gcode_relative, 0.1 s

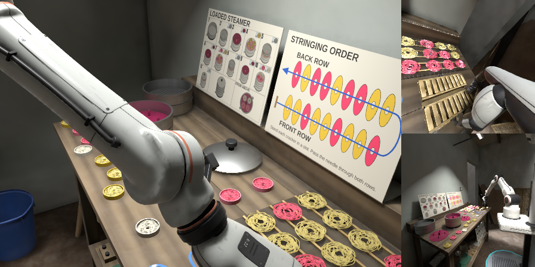R 398 -678 110, 0 1 -100, 42 -91 -1, 43, tips 22 22 177, 22 111 178, 9 62 106, -14 57 94, -30 55 85. Base. Camera 97 -898 613, 59 67 -45, 75 -66 -1

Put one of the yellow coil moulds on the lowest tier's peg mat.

G91 G1 X-8.6 Y-21.5 Z-6.3 A0.1 B0.0 C-0.3 S43.4
